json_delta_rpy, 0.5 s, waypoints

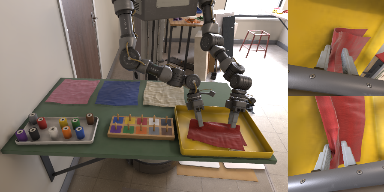R 568 -93 32, 54 -3 -84, 75 -44 49, 25. L 648 38 34, 35 -37 -86, 74 -45 50, 26. Base. Camera 1063 -677 664, -73 40 -55, 47 88 1

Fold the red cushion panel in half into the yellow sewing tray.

{"right": {"position": {"x": -30.5, "y": 19.7, "z": 48.2}, "rotation": {"roll": 2.7, "pitch": 4.2, "yaw": -0.4}, "grip": 0.29}, "left": {"position": {"x": -33.2, "y": 18.1, "z": 47.9}, "rotation": {"roll": 2.8, "pitch": 4.6, "yaw": 0.2}, "grip": 0.28}, "base": {"forward": -0.1, "left": 0.0, "turn_left": 0.0}}
